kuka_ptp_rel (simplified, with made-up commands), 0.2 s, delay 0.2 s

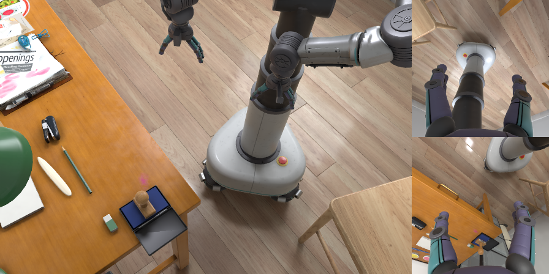R joints 130 1 -28 143 -67 23 -44, 182 -270 918, 0 0 -100, 0 100 0, 83, tips 0 -50 96, 8 49 97, -8 49 97. L joints 86 -1 59 103 78 61 18, 224 -31 848, 0 0 -100, 0 -100 0, 83, tips 0 50 96, 8 -49 97, -8 -49 97. Torso joints 379. Camera 797 -121 1577, -51 -6 -86, -18 98 3

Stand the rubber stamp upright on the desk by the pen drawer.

R: PTP_REL {A1 -0.14, A2 0.03, A3 0.18, A4 0.10, A5 0.81, A6 0.02, A7 -0.69}
L: PTP_REL {A1 -0.23, A2 0.00, A3 0.04, A4 -0.21, A5 -0.12, A6 0.07, A7 -0.12}
SET_torso({t1 -17.8})
